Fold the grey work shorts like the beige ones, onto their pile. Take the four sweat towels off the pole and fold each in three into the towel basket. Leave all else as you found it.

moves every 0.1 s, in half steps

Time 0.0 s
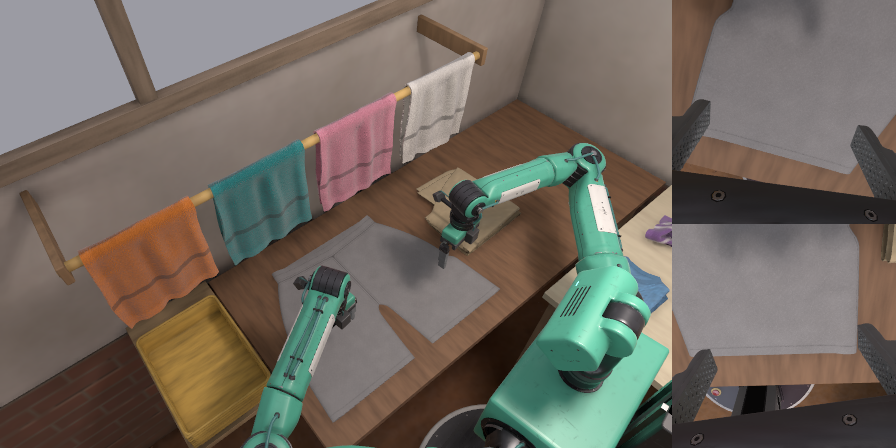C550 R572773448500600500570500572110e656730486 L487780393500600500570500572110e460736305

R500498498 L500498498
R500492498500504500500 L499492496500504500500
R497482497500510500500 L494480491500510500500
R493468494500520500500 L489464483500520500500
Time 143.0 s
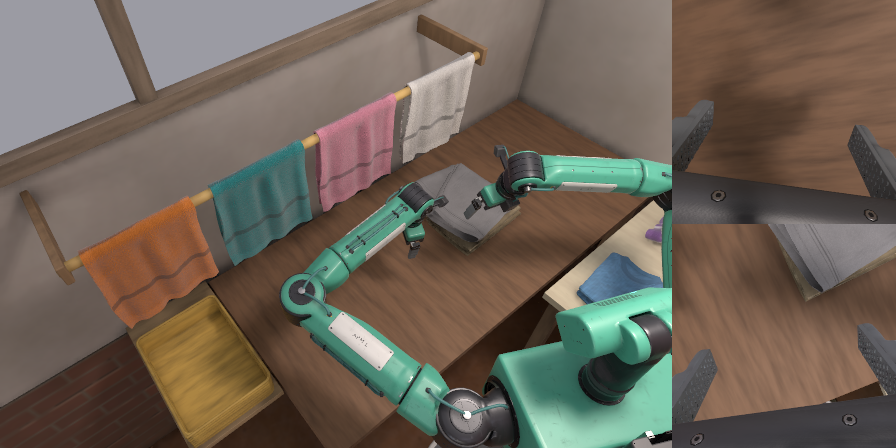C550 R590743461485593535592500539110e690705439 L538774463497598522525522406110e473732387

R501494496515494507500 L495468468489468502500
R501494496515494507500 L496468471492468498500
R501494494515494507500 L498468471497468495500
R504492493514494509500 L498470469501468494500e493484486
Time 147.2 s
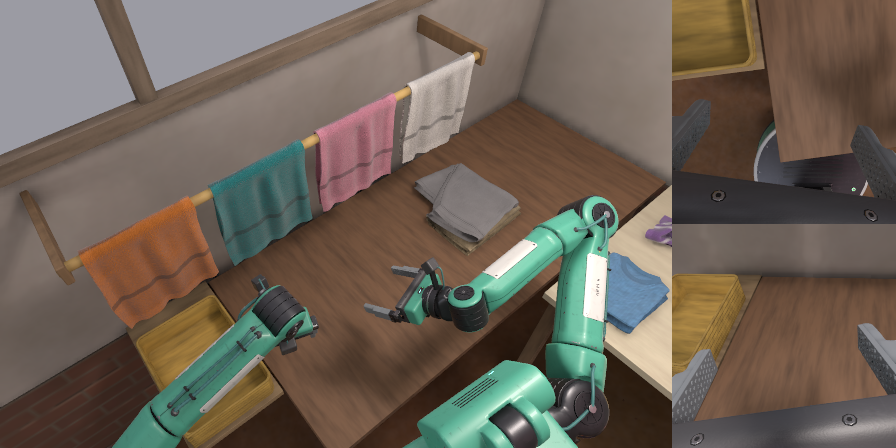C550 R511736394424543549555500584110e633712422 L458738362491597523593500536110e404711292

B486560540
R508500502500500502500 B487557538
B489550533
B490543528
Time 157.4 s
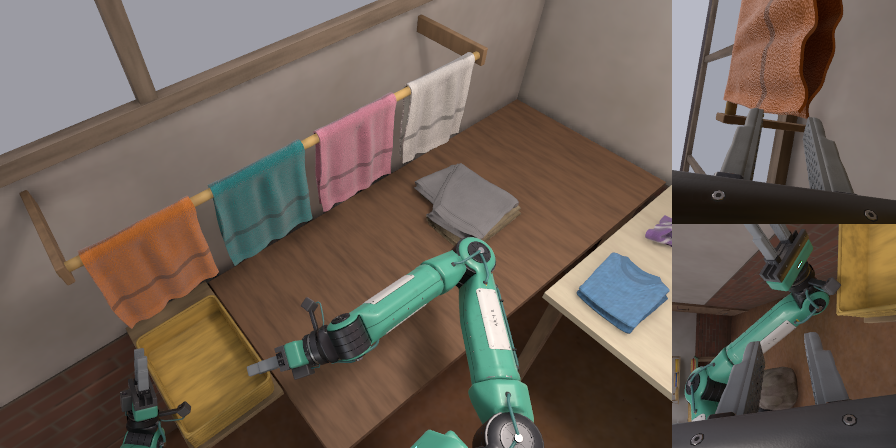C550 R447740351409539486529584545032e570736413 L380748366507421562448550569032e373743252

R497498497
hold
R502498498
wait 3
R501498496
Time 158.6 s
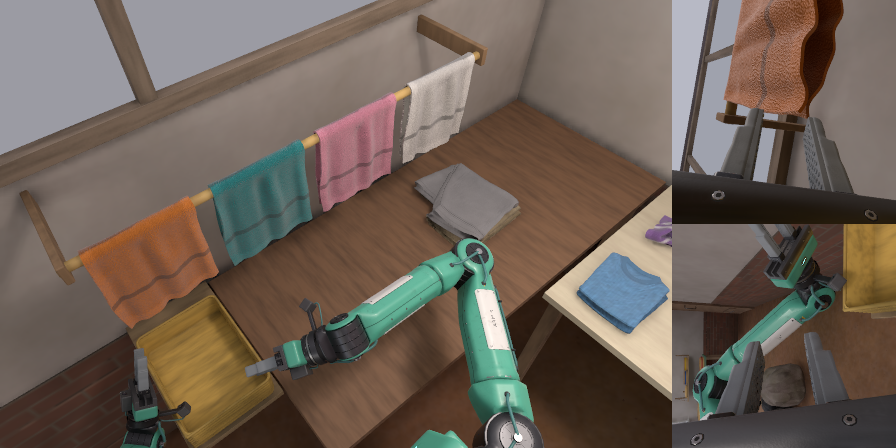C550 R447740350409538484528586542032e569738413 L380748366507421561448550569032e373743252

R495476474480492508500
R495472468473490511500
R497468467471488512500
R497466467469488512500
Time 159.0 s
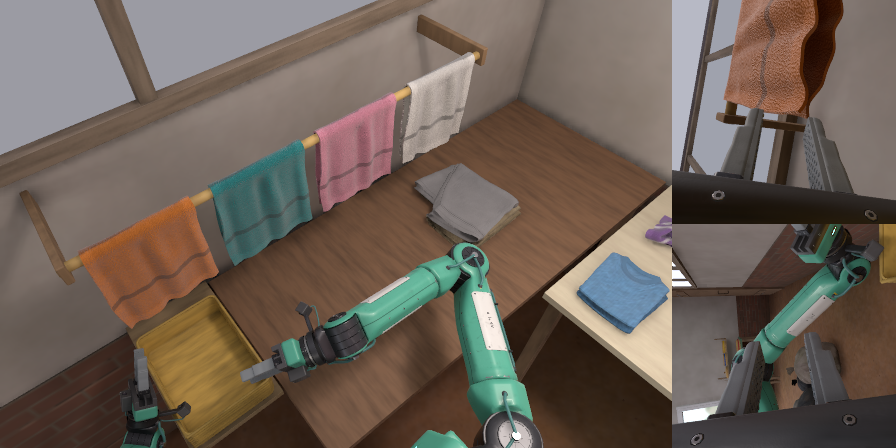C550 R445734344408528472520594528032e567743414 L380748366507421562448550569032e373743252

R499464467469488510500
R501464467469486510500
R504464470471486510500e492518498
R506462471470486508500e494520501
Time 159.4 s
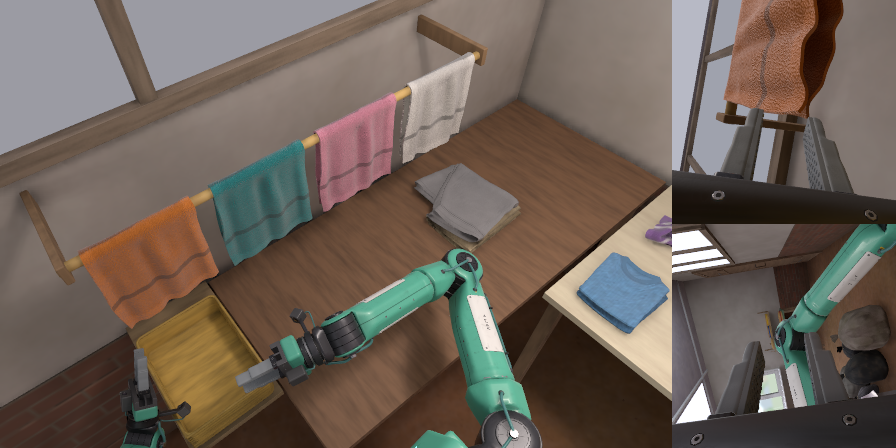C550 R445727337410513458511599507032e565748414 L380748366507421562448550569032e373744252

R508460473472486508500e488520497
R510460473470484508500e488526497
R511462476470484508500e492522498
R513462478470484508500
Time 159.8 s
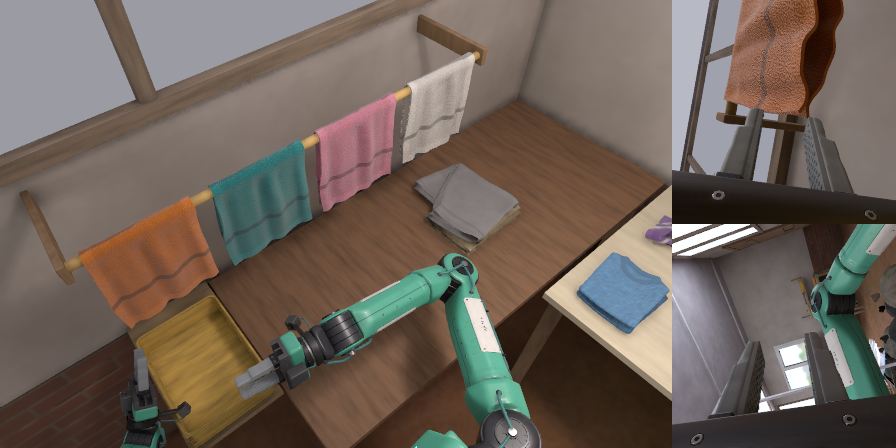C550 R447719332415499447507599486032e562752413 L380748366507421562448550569032e373743252

R515460479472484508500
R517460479472482506500
R518460481472482506500
R520460484472482506500
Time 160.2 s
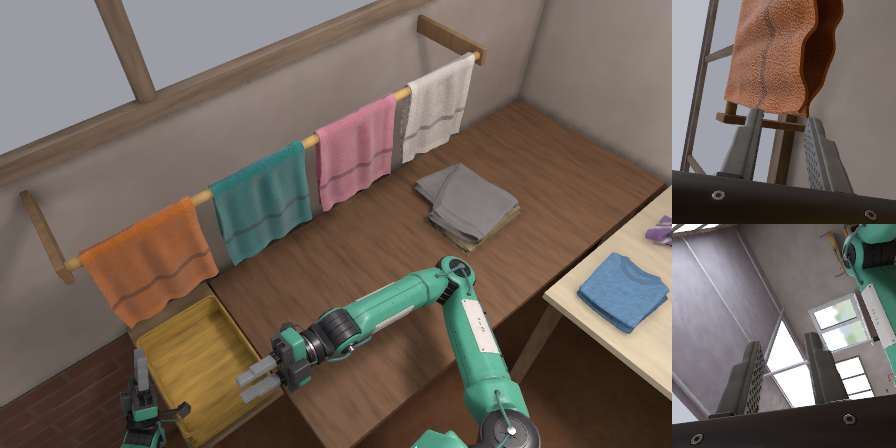C550 R449711328423483439506594466032e561755413 L380748366507421561448550569032e373743252

R522460484472480506500
R523460487472480506500
R524460491472480506500
R526460493474480507500
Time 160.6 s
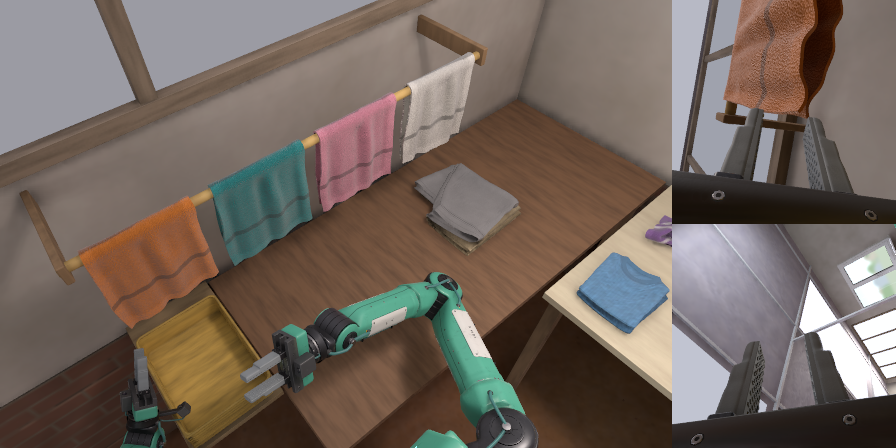C550 R454702326433467434508586449032e554770409 L380748366507421562448550569032e373743252

R528460494474478507500
R529462496474478507500
R531462498474478505500
R530464502476478505500
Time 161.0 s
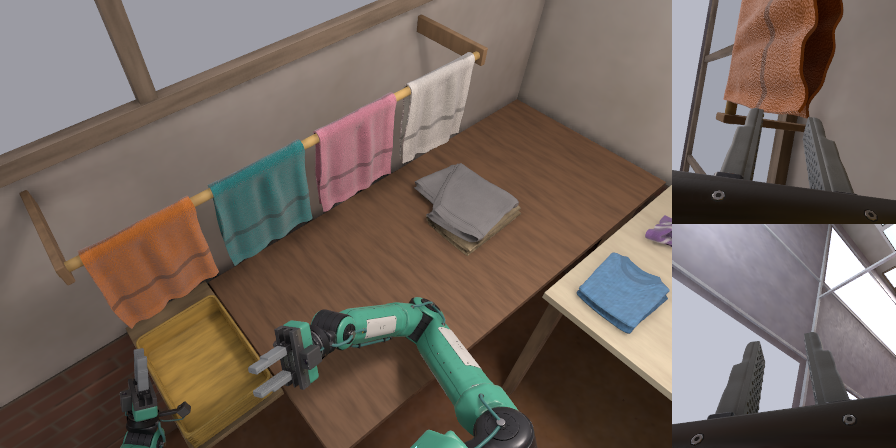C550 R459694326445452432514575436032e544785402 L380748366507421562448550569032e373743252

R526470502480482506500
R520480502485486505500
R512488501
hold
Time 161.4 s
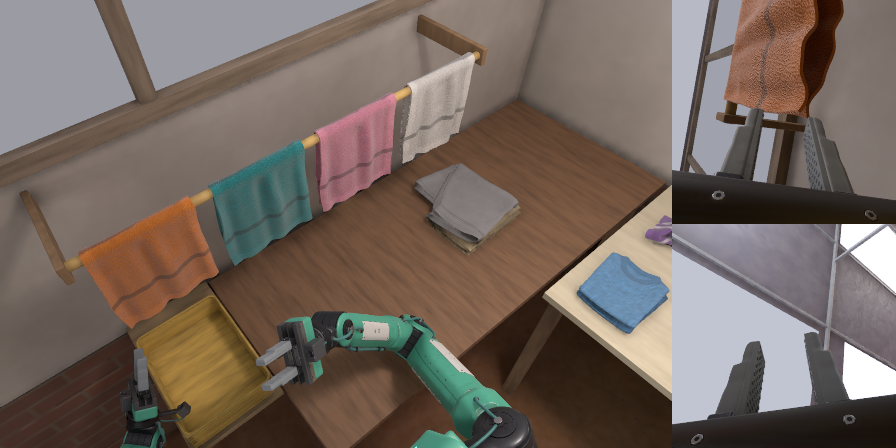C550 R463690327453443432520568429032e537793395 L380748366507421561448550569032e373743252

hold
R504498499
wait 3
R504498499
hold
hold
R502500500
R496502501495498495500
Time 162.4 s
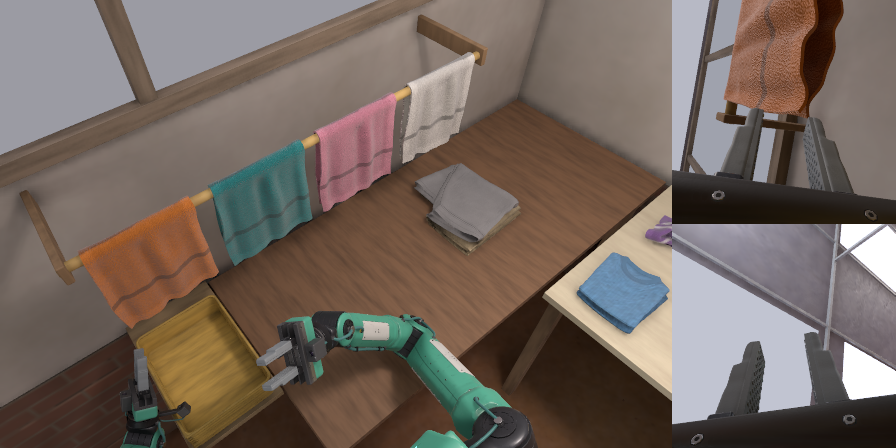C550 R463690327453443432519568429032e537793395 L380748366507421561448550569032e373743252

R484504501488496487500
R467508499484494480500
R450514504477494473500
R437522509468494467500
